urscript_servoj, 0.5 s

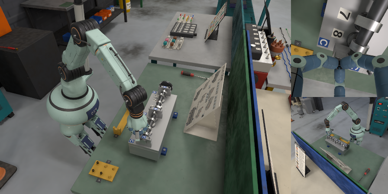R joints 26 27 91 5 54 -18, 469 -228 175, 1 0 -100, 99 -17 1, 5, tips 0 -11 132, 9 5 132, -8 5 132. Torso joints 266. Base. Camera 714 -770 945, -26 70 -66, 94 33 -2
servoj([0.4479, 0.4683, 1.5953, 0.0802, 0.9420, -0.3176])
rq_move(247)
set_thumb([0.000, -0.011, 0.132])
set_index([0.009, 0.005, 0.132])
set_middle([-0.008, 0.005, 0.132])
set_torso([0.266])
set_base([0.000, 0.000, 0.0000])

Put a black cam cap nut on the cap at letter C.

servoj([0.4473, 0.4669, 1.5979, 0.0816, 0.9381, 0.8489])
rq_move(255)
set_thumb([0.000, -0.004, 0.127])
set_index([0.001, 0.000, 0.125])
set_middle([0.000, -0.001, 0.125])
set_base([0.000, 0.000, 0.0001])
